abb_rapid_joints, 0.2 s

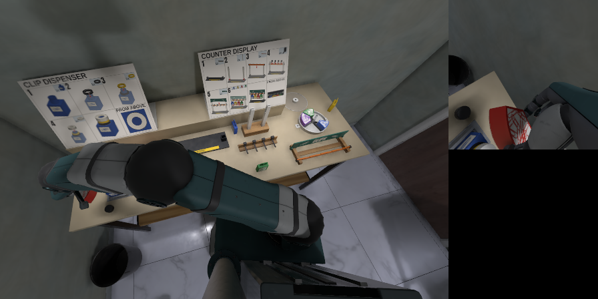R joints -83 47 75 23 -34, 150 690 183, 34 0 -94, -33 93 -12, 29, tips 15 16 124, 15 77 126, 6 44 63. Torso joints 672. Base. Head 2 62. Camera 4 176 804, 47 2 -88, 4 -100 0
MoveAbsJ [-83.0,47.4,75.2,22.9,-33.8], vmax, fine, tool0;
g_MoveTo 29.1;
Set_thumb [15.3,16.2,124.5];
Set_index [15.4,76.5,125.7];
Set_middle [6.4,44.0,63.0];
Set_torso [671.6];
Set_base [0.0,0.0,0.0];
Set_head [2.4,61.9];

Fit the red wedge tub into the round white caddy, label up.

MoveAbsJ [-80.1,41.0,84.0,26.2,-33.8], vmax, fine, tool0;
g_MoveTo 14.1;
Set_thumb [16.1,25.4,123.2];
Set_index [16.2,66.9,124.5];
Set_middle [6.4,44.0,62.9];
